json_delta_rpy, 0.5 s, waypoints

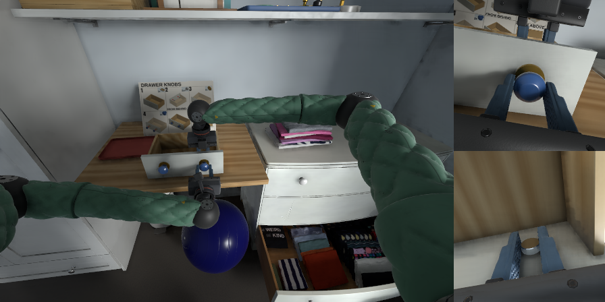R 753 -92 67, 0 0 -100, -14 -99 0, 22. L 692 -83 65, 99 -15 0, -15 -99 -7, 37. Base. Camera 149 -25 533, 78 -22 -58, -27 -96 0

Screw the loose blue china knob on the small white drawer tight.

{"right": {"position": {"x": 0.1, "y": -0.1, "z": 0.2}, "rotation": {"roll": 0.0, "pitch": -0.1, "yaw": -0.4}, "grip": 0.00}, "left": {"position": {"x": 0.3, "y": -0.4, "z": 0.8}, "rotation": {"roll": 64.0, "pitch": -7.8, "yaw": -4.6}, "grip": 0.25}, "base": {"forward": 0.0, "left": 0.1, "turn_left": 0.0}}
